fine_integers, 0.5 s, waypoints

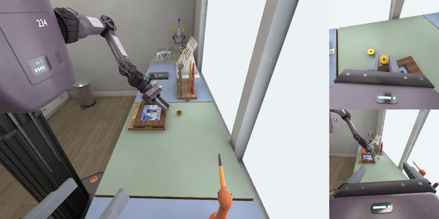R 364 -301 248, 33 94 -7, 91 -29 29, 110. L 451 244 68, 74 -32 -60, -40 -92 0, 26. Base. Camera 494 -423 482, -6 84 -54, 100 5 -4
36364,-30143,24847,-13933,-13352,-16034,11000,45066,24400,6752,25978,-5417,13075,2586,0,0,0

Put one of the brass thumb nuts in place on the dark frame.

36338,-30129,24855,-13931,-13361,-16040,11000,38484,16859,6776,23533,-9602,11843,1803,-21,20,0
